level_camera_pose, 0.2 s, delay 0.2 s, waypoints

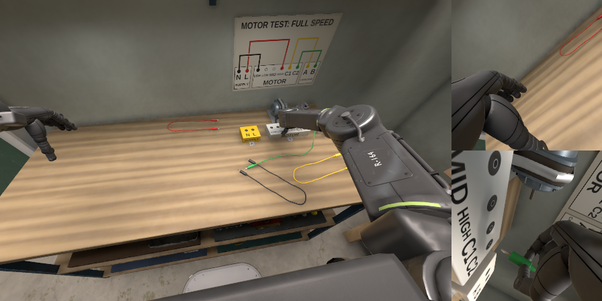R 393 486 621, 92 37 8, -8 0 100, 0, tips 15 30 90, 15 47 92, 5 38 52, -9 36 47, -18 35 43. L -395 287 270, 0 100 0, 16 0 -99, 81, tips 13 10 103, 18 -89 104, 3 -90 105, -11 -90 102, -24 -88 86. Base. Head -9 50. Camera 573, 0 77 64, 100 0 0
R598622405592537508492500600000t500500500i500500500m500500500r500500500l500500500 L401572318500600500516500401081t500500500i500500500m500500500r500500500l500500500 B500500500 E500500

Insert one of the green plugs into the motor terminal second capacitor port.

R598622405593537508491500600001t504525482i506476480m500500501l501499500 L401572317500600500516500401081
